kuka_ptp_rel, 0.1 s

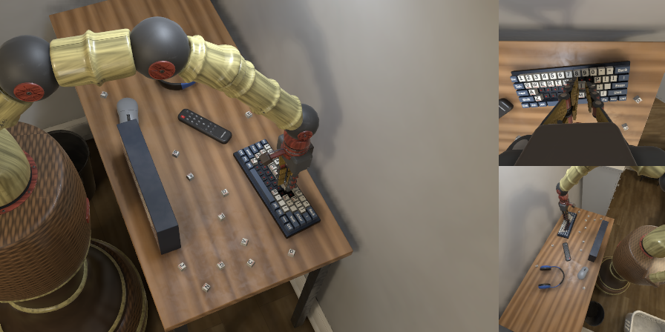R joints -3 46 29 64 0 41 -16, 726 43 69, 0 0 -100, 33 -94 0, 15. Torso joints 283. Base. Camera 456 -691 1401, 11 51 -85, 99 -13 5

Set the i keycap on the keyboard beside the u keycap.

PTP_REL {A1 -0.08, A2 0.12, A3 0.04, A4 -0.07, A5 -0.44, A6 -0.14, A7 -0.09}
GRIP(14.0)
